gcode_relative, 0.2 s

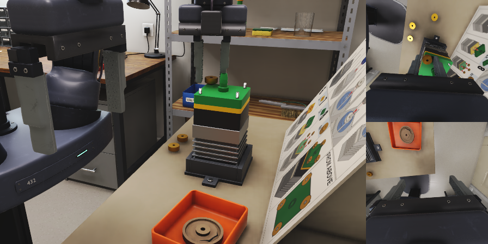R 450 -190 176, -1 0 -100, 9 -100 0, 110. L 476 103 164, 0 0 -100, 95 31 0, 31. Camera 691 -430 301, -42 83 -37, 89 46 0

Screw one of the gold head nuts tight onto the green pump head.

T2 G91 G1 X0.1 Y0.1 Z-0.7 A0.0 B0.0 C24.4 S31.3
